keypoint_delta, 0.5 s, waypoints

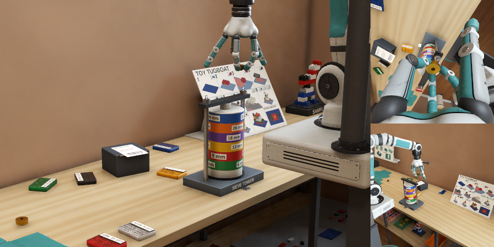R 169 294 1882, -1 100 0, 30 0 -96, 26, tips 0 -17 146, 94 -31 144, 13 18 147, -13 18 147, -96 -31 142. Base. Camera 646, 0 25 97, 100 0 0

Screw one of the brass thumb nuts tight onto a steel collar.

R508522479506501484499500514t500515492i505498496m489489493r509487492l500500500 B500500500
